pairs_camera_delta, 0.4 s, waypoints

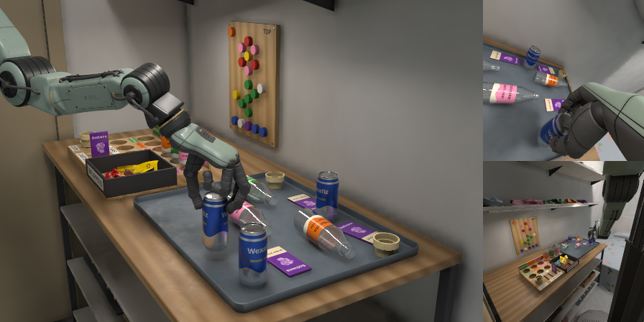R -50 81 1029, 0 95 31, 99 4 -13, 45, tips 20 22 148, 31 86 150, 8 86 150, -13 48 74. Base. Camera 523, 0 -95 -31

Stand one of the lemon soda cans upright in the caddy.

position x=-36 y=-53 z=+62 rotation rx=+0.0 ry=+0.0 rz=-0.2 grip=-14 thumb thumb_x=+1 thumb_y=+10 thumb_z=-1 index index_x=-1 index_y=-5 index_z=-1 middle middle_x=+0 middle_y=-5 middle_z=-1 ring ring_x=+0 ring_y=+1 ring_z=-4
